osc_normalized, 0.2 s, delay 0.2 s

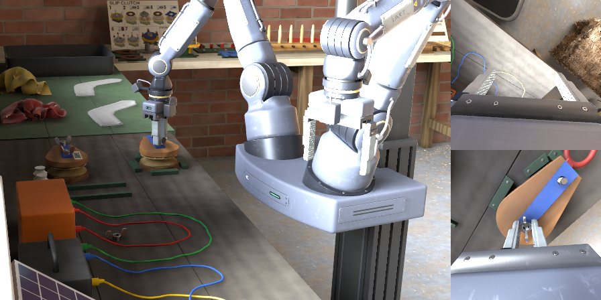R 245 -488 84, 0 0 -100, -84 -55 0, 20. L 259 401 287, 0 0 -100, -39 92 0, 110. Base. Camera 1042 1470 695, -44 -85 -29, -89 45 3

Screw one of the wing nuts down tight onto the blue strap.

[0.000, 0.000, 0.000, 0.001, -0.003, -0.517, 1.00, 0.000, 0.000, 0.000, 0.000, 0.000, 0.000, -1.00, 0.000, 0.000, 0.000]
